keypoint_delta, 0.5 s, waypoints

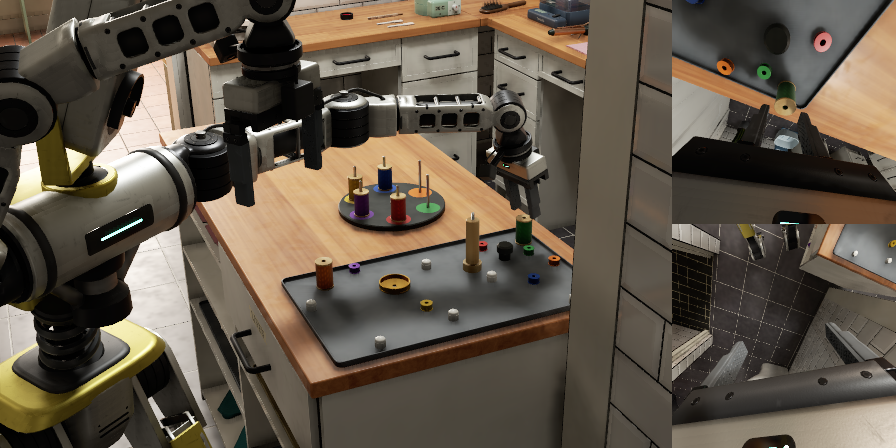R -84 416 1002, 0 100 0, 60 0 80, 110. L 318 770 1643, 21 97 14, -55 0 84, 41. Base. Camera 848, -2 43 90, 100 5 0

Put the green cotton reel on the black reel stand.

R500500500 L499529501501500499501499499 B500500500
